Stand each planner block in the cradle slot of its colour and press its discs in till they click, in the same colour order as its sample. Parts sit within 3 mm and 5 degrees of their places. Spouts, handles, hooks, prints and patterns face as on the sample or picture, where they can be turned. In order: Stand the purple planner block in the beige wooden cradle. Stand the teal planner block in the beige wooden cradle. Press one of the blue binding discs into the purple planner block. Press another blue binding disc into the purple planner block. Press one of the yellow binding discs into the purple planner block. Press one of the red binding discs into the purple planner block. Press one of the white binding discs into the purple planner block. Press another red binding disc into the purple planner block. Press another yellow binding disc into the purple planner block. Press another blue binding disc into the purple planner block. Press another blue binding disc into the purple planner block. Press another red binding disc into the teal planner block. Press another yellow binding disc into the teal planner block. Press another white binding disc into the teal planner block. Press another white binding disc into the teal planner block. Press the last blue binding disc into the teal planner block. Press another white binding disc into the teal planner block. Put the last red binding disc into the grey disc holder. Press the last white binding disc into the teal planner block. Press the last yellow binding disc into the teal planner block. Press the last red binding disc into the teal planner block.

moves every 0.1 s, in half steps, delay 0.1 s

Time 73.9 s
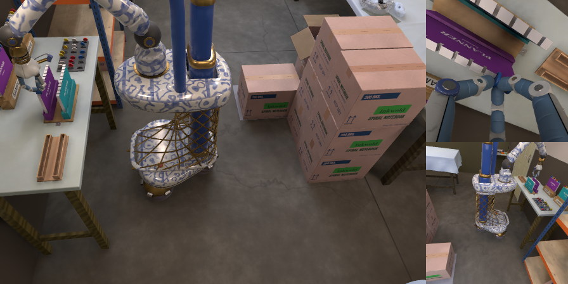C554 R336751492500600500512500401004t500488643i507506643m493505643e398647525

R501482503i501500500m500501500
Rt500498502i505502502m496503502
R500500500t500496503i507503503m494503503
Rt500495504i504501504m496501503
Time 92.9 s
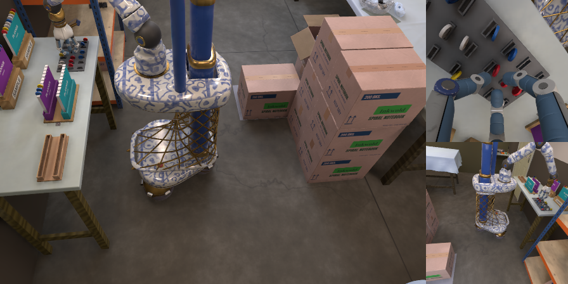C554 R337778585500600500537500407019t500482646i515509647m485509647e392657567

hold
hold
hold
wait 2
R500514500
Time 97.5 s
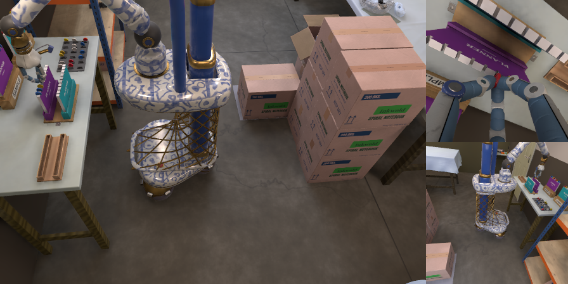C554 R335750502500600500512500401000t500490645i505504645m495504645e400645530

hold
R500504500500502500500
R498510499500504500500
R498514499
R500516500
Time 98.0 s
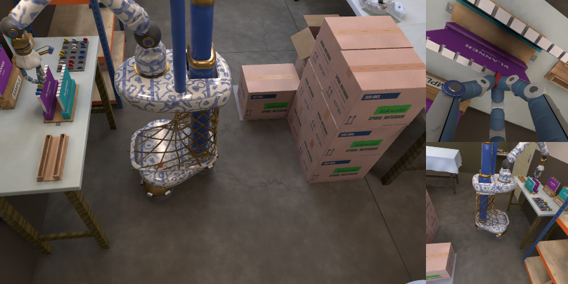C554 R335751502500600500511500401000t500490645i505504645m495504645e399646529

R500518500
R500520500
R500520500t500523486i475484477m527483477
R500524500t500525483i472482473m529482472
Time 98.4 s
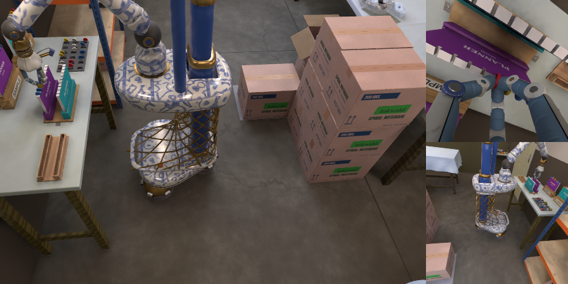C554 R335753502499600500511500401000t500490645i505504645m495504645e398647529

R500524500t500528480i469481468m532480467
R500524500t500529479i468480467m533479466
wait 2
R500514500m533479466
R500506500
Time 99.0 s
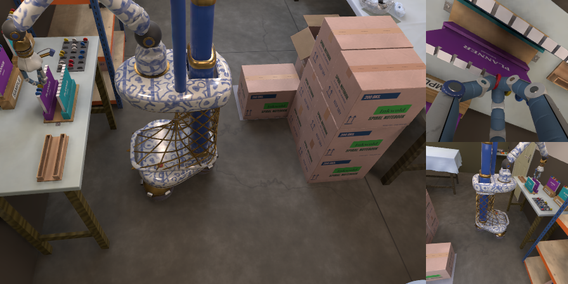C554 R335754502499600500511500401000t500491645i505504644m495505645e398647529

R500500500
R500496500
R498496499
Rt500524484i473483474m528482473
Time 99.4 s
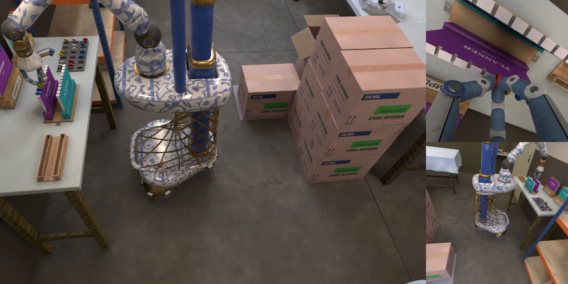C554 R335753502500600500511500401000t500491645i505504645m495505645e398647529

R500504500t500523485i473483476m528482475
R500512500t500526482i471481471m530481470
R500518500t500529479i468480467m533479466
R500524500
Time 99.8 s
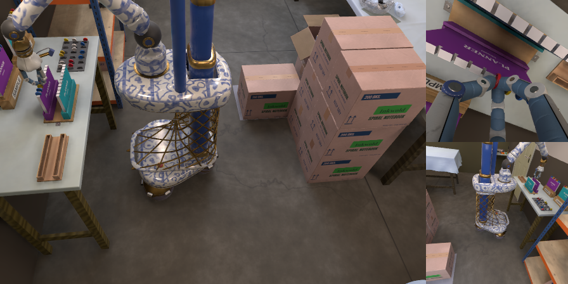C554 R334753502500600500511500401000t500491645i505504645m495504645e398647529

R500524500
hold
hold
R500514500
R500506500t500522486i474484477m527483477
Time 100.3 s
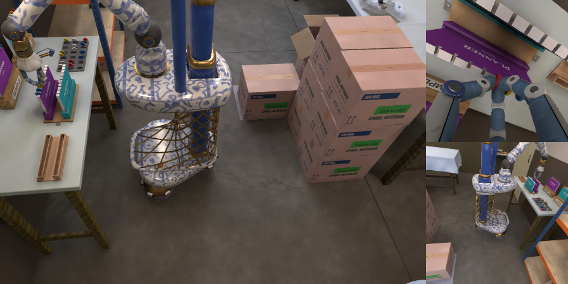C554 R334753502499600500511500401000t500491645i505504644m495505645e398647529

R500506500t500508496i490494494m510493494
R502506501t500499500i500500501m500500501
Rt500499500i501500500m499500500
Rt500499499i501501499m499501499
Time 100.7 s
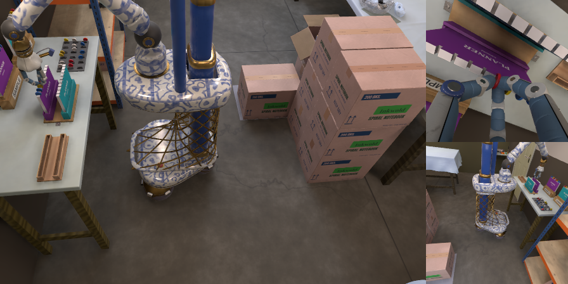C554 R335753502500600500511500401002t500489645i506505646m494505646e398647529

Rt500499499i501501499m498501499
Rt500495500i505503500m494503500
R500504500t500492501i507503501m493503501
Rt500491502i509504502m493502502
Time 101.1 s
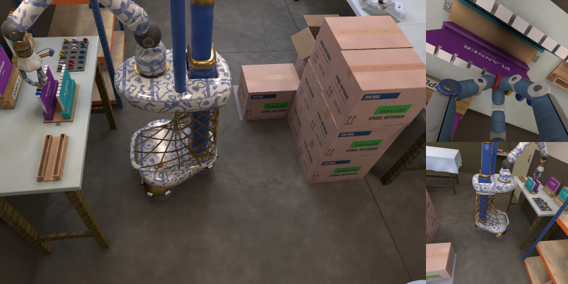C554 R335754502500600500511500401007t500487644i507506644m491507645e398647529

Rt500491503i510504503m495501501
R500502500t500492503i510504503m497500501
R502498501500498500500t500492504i509505504
R503492502500496500500t500496502i502502502m500499500
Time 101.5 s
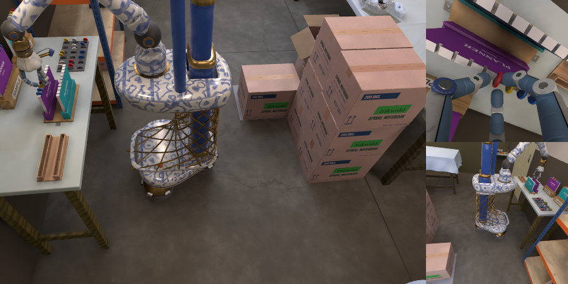C554 R334753502500600500511500401020t500481645i516508645m485509646e398647529

R503492502t500508497i489495495m510494495
Rt500518491i477488487m519489488
Rt500519490i477487485m521488486
R500500500t500498503i507504504m492505504
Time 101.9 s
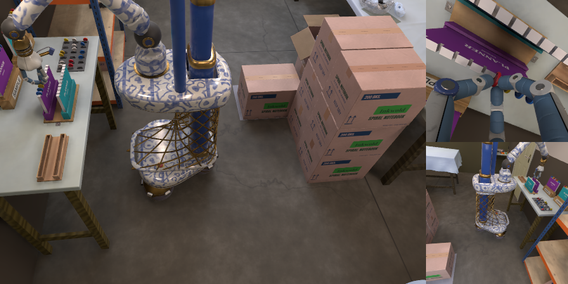C554 R335752502500600500513500401002t500488643i506504642m494504642e399646529

Rt500503500i496497498m505497498
Rt500514492i482489486m519489486
Rt500525482i470482472m531482471
Rt500523484m528483474
R499504502t500523484i472483474m528483473
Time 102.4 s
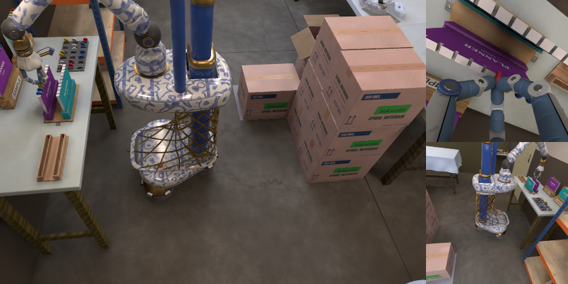C554 R335752502500600500513500401000t500489643i506504642m495504642e399646529

R500512500
R501516503
R502520501
R500524500
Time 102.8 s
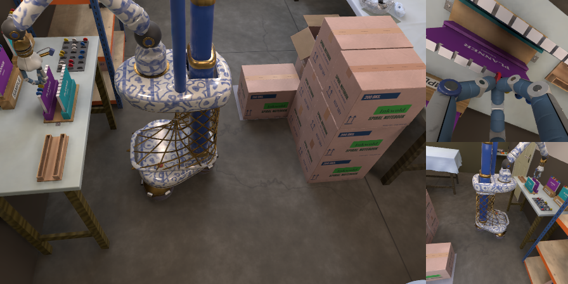C554 R335753502499600500513500401000t500490642i505504641m495504642e398646529

R500526500
hold
R502524501
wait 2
R502514501
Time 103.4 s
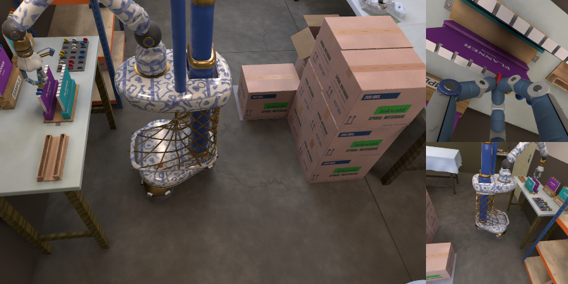C554 R335753502499600500513500401000t500491642i505505641m495504642e398647529

R502506501t500517490i478486482m522486481
R502504501t500506497i492495495m508495495
R502502501t500499500i500499500m500499500
R500490500i500500499m500500499
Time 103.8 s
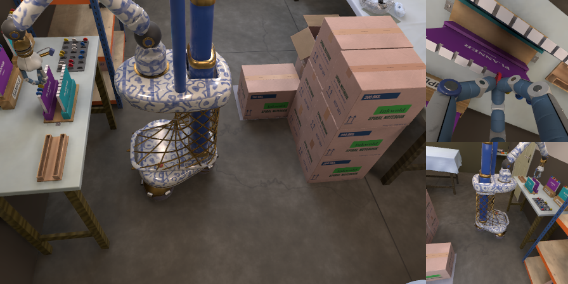C554 R335753502500600500513500401000t500490642i505505642m495505642e398646530

R500474504i499499499m501500499
R499466530
R500472560t500500501i502501501m498501501e521484519
R500494585t500497503i505502503m495503503
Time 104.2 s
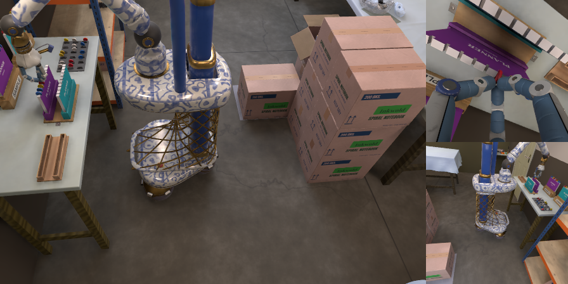C554 R335749505500600500513500401002t500489642i507505642m493505642e400645531

R498510600t500495503i506503503m493503503
R498520607t500495503i506503503m494503503
R497522609500502500500t500496502m496502502
R498522607i503501501m497501501
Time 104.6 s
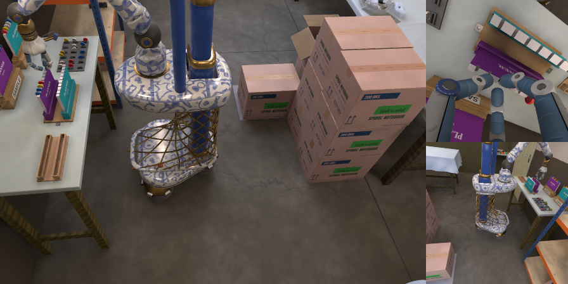C554 R334749524500600500513500401013t500485645i512508645m487508645e402643537

R498524607
R499524606t500499500
R499526606
R499530606
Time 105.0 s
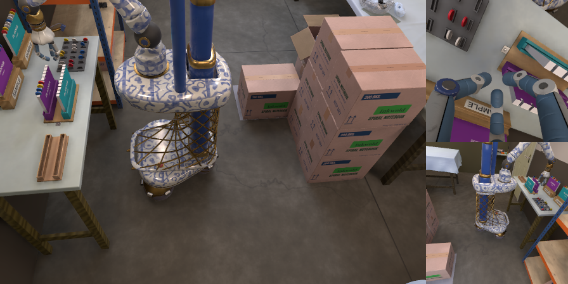C554 R334754547500600500512500401019t500483646i515509646m485509646e401644546

R498534605
R498534605500502500500
R499534603
R499536603
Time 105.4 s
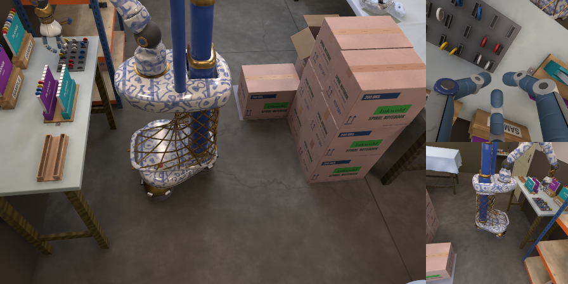C554 R334761569500600500511500401019t500482646i515509646m485509646e397648556

R498536605
R498536605
R497534602
R497534593
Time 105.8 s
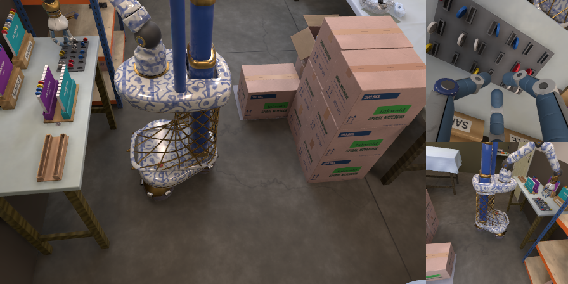C554 R333769591500600499511499401019t500482646i515509646m485509646e393656567

R500532581
R500532553
R499532525
R499522506
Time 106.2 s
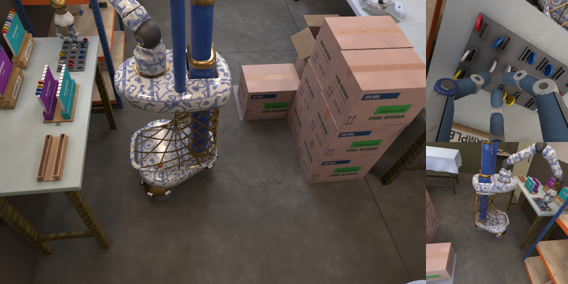C554 R333776607500600499511499401019t500482646i515509646m485509646e391663577

hold
R500500500
hold
R500502500
R500512500
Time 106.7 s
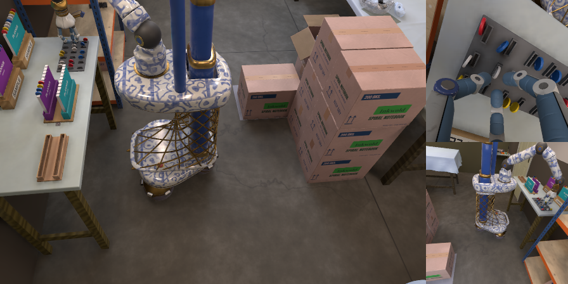C554 R333778608500600500511500401019t500482646i515509646m485509646e390665578

R500526500500496500500
R498532499
R498530499
R501518498
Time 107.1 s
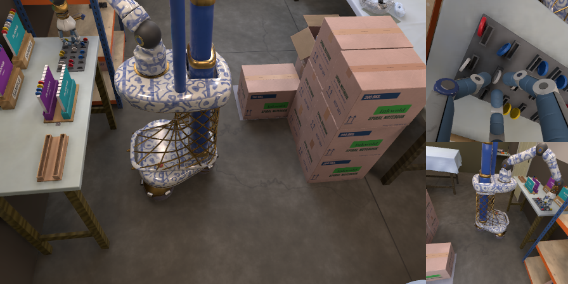C554 R333783608500600500513500401019t500482646i515509646m485509646e388668579

hold
hold
Rt500502500i498499500m502499500
Rt500504500i496498500m504498500
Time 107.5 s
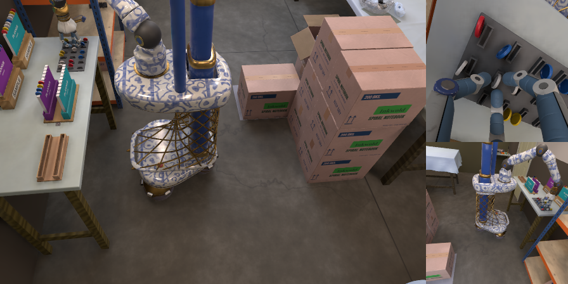C554 R333785608500600500512500401019t500482646i515509646m485509646e388669579

hold
Rt500504500i496498500m504498500
Rt500504500i496498500m504498500
Rt500504500i496498500m504498500
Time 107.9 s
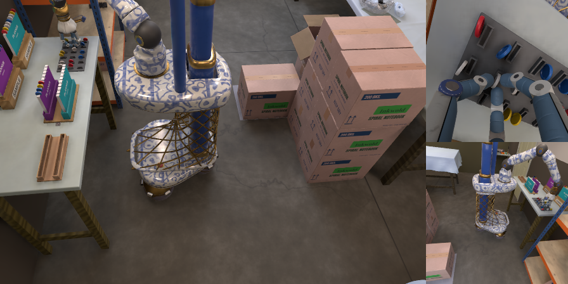C554 R333785608500600500512500401010t500487646i511507646m489507647e388669579

Rt500502500i496497500m505497500
Rt500506497i492495495m508495495
Rt500518489i478487483m522486483
Rt500528479i468481468m532480468
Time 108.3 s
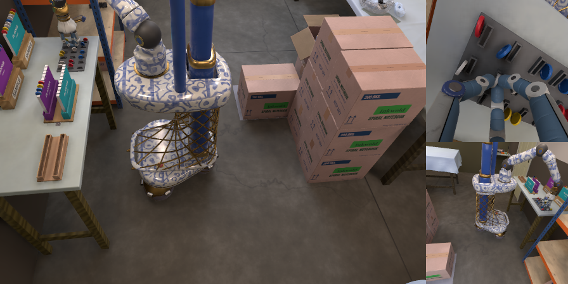C554 R333785608500600500512500401003t500489646i507505646m493505646e388669579

R500498500t500530478i468480467m532480466
R499482502m532480466
R499462497t500528480m532480467e506480485
R500440484
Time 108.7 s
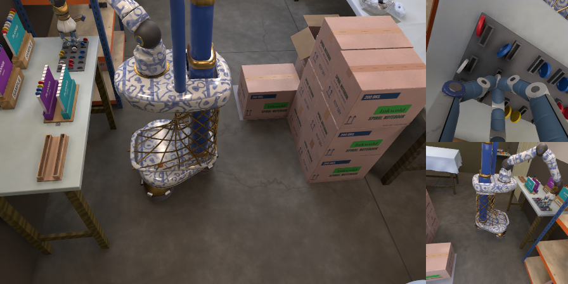C554 R333783608500600500512500401000t500491645i505505644m495505644e388668579

R501428466
R503434439
R501450413
R501462397
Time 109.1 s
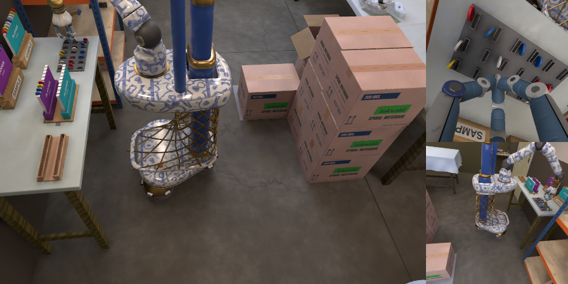C554 R333770599499600500512500401000t500491645i505505644m495505644e392659572

R502464395
R502464395
R501466397
R500466396
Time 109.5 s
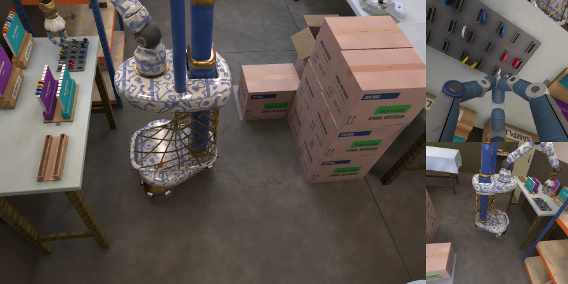C554 R333762577499600500512500401000t500491645i505505644m495505644e396651560

R501464397
R502464395
R502466395
R500468396
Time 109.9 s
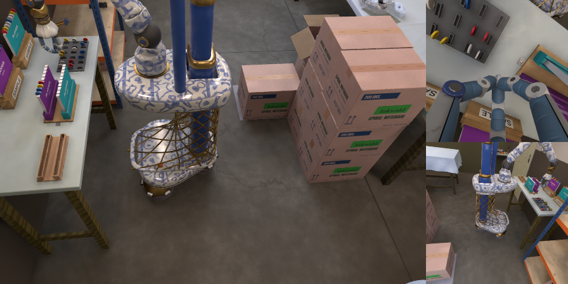C554 R334755555499600500512500401000t500491645i505505644m495505644e400645550

R500470396
R502474395
R502478393500500500500
R502482393
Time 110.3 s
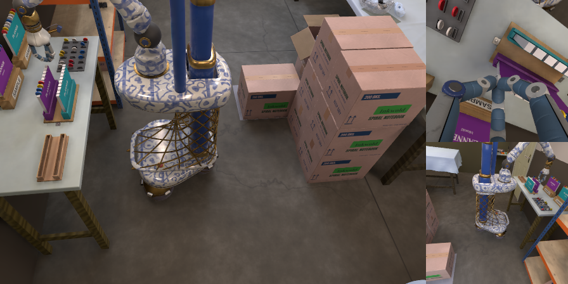C554 R334749533500600500513500401000t500491645i505505644m495505644e403643542

R500488396
R502494409
R501498427
R501510454
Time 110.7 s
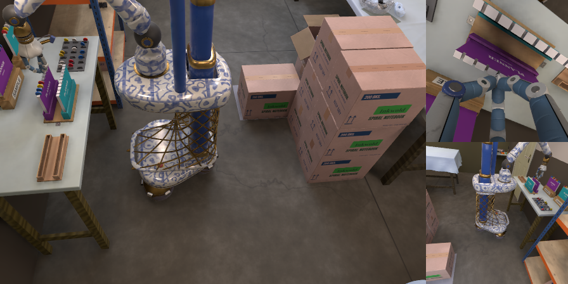C554 R334747512500600500512500401000t500491645i505505644m495505644e402643534

R500522477
R499518490
hold
hold
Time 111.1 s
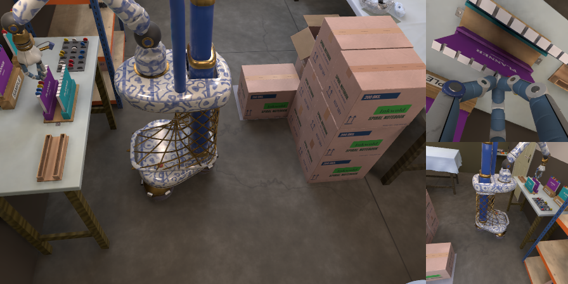C554 R334750507500600500512500401000t500491645i505505644m495505644e400645532

hold
R501502503500496500500
R501504503500494500500
R499512502500494500500
R500518500
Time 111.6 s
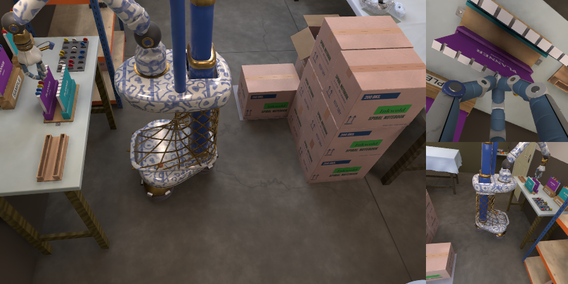C554 R334750508500600500515500401000t500491645i505505644m495505644e400645532

R500520500
R502520501
R500520500
R500524500
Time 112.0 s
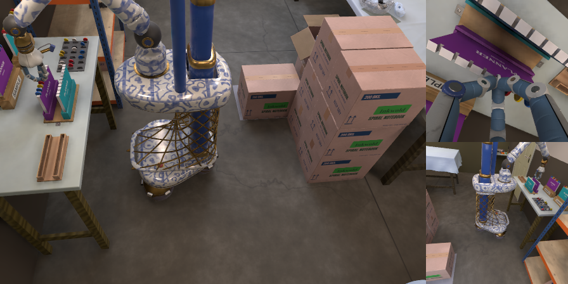C554 R334753508500600500516500401000t500491645i505505644m495505644e398646532

R500526500
hold
hold
R502514501
R502506501t500521486i475484478m525483477
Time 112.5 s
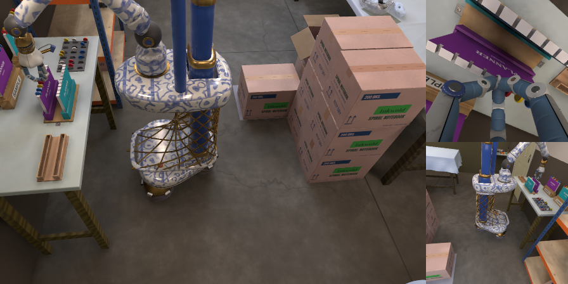C554 R334753508499600500516500401000t500492644i505505644m495505644e398646532

R500504500t500508496i490494494m510494494
Rt500499500i500499500m501500500
Rt500499500i501500500m499500500
Rt500499500i501500500m499500500
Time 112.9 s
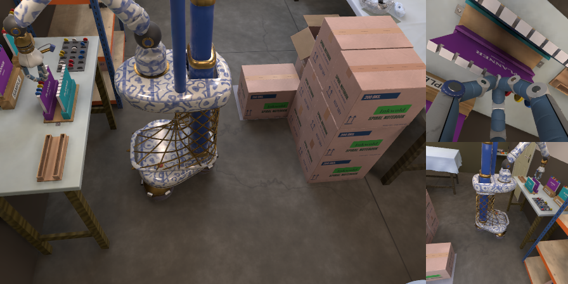C554 R334753508500600500516500401001t500490645i506506644m494506645e398646532

Rt500498499i501501499m499500499
Rt500497499i502501499m498501499
Rt500497500m497501500
Rt500497500
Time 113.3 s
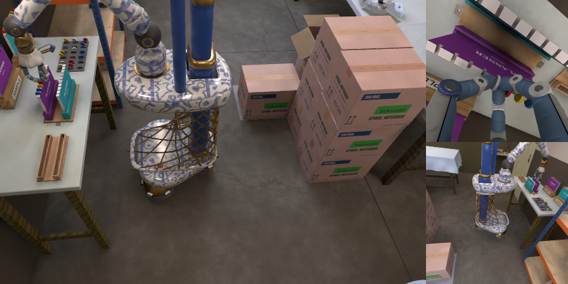C554 R334754508500600500516500401006t500488644i508507644m493507644e398646532

Rm497501501
R500498500t500498501
R500482500
R500466504t500500501m498501501
R503464532t500502501i502500501m498501501
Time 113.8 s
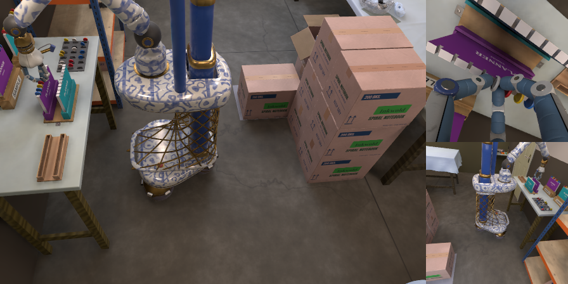C554 R334753508500600500516500401010t500485644i509508644m490508644e399646532

R504472562500502500500t500500501i504501502m497501501
R504490590t500498501i505501502m496501501
R503510603t500497501i505501502
R505522609t500497501m497500501
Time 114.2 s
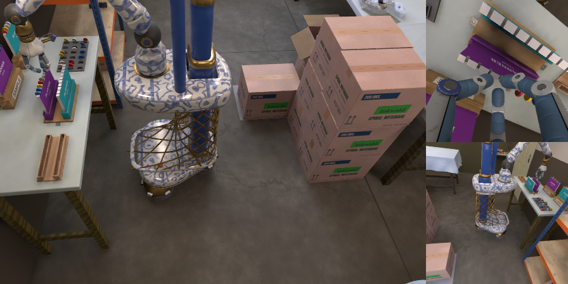C554 R335747519499600500515500401013t500485646i512508645m488509645e403643537

R506528607501502498500
R506540602e488508530
R504550597500502500500e479514529
R503556596
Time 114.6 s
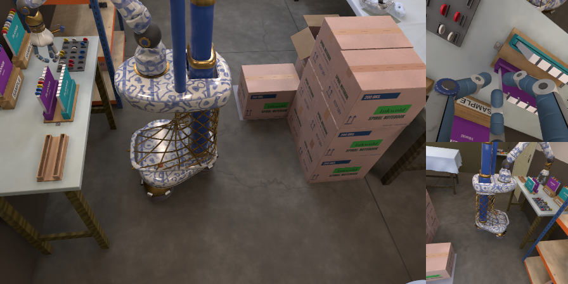C554 R336753541500600500514500401018t500483646i515509646m485509646e402643544

R504556597
R504556597
R504556594502502501500
R504552585
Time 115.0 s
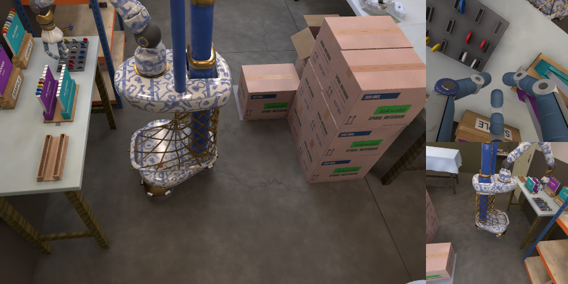C554 R337765561500600500514500401019t500482646i515509646m485509646e397648553

R504548574500502500500
R503542548
R500536523
R499522506
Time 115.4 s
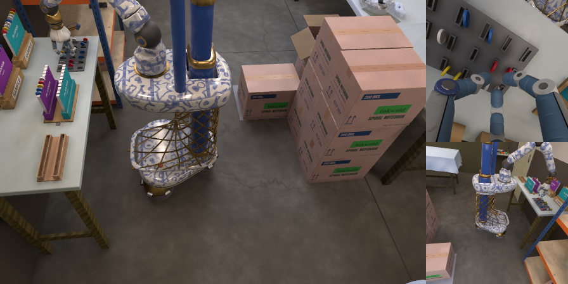C554 R337775576500600499512499401019t500482646i515509646m485509646e392654561

hold
hold
hold
hold
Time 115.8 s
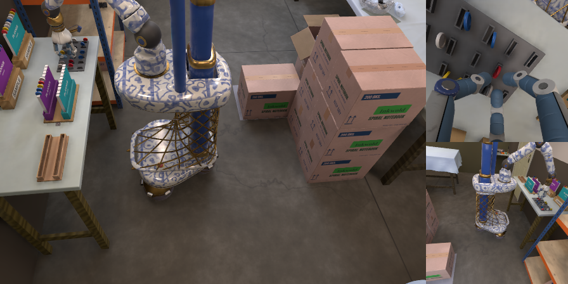C554 R337778577500600500512500401019t500482646i515509646m485509646e391656562

hold
R501514498500502500500
R501528498
R498534499500502500500
R498530499
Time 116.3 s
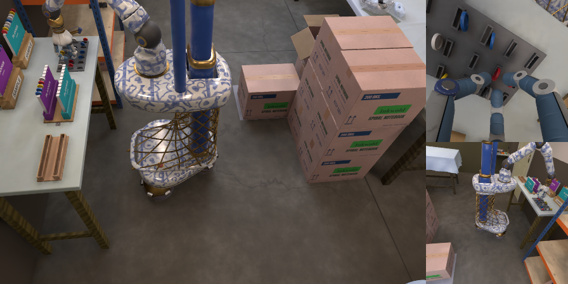C554 R337781577500600500512500401019t500482646i515509646m485509646e389657563

R500518500
R500508500
hold
Rt500503500i498499500m502499500
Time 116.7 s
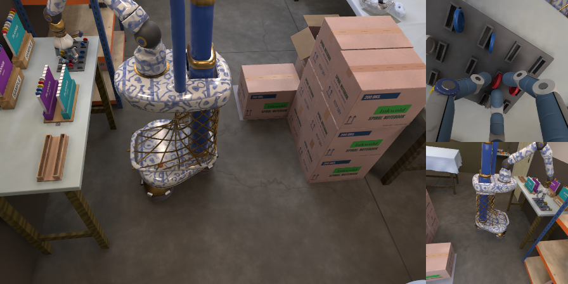C554 R337785577500600500511500401019t500482646i515509646m485509646e387660563

Rt500505500i496498500m504498500
hold
Rt500505500i496497500m504498500
Rt500505500i496497500m504498500
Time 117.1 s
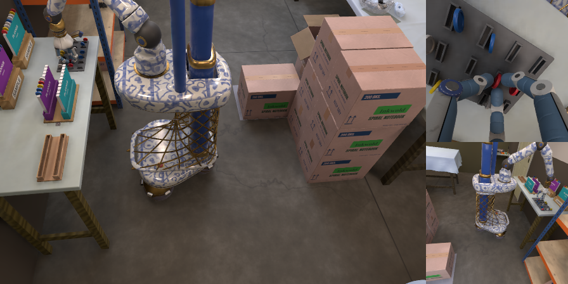C554 R337785577500600500511500401012t500487646i512507646m488507646e387660563

Rt500505500i496497500m504498500
Rt500505497i493496496m507496496
Rt500517489i478487483m521487484
Rt500527480i467480469m532480470
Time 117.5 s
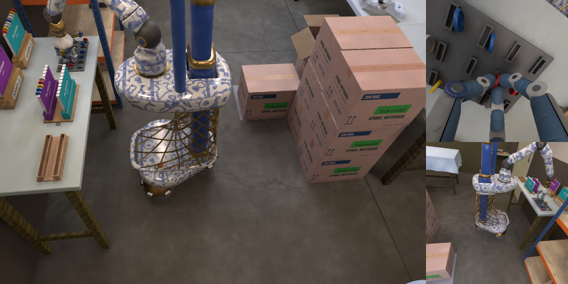C554 R337785577500600500511500401006t500490647i510506647m490507647e387660563

Rt500530477i469480468m531479468
R500496500i470479469m530479469
R500482500t500529479i469480468m531480468
R501462498t500528479
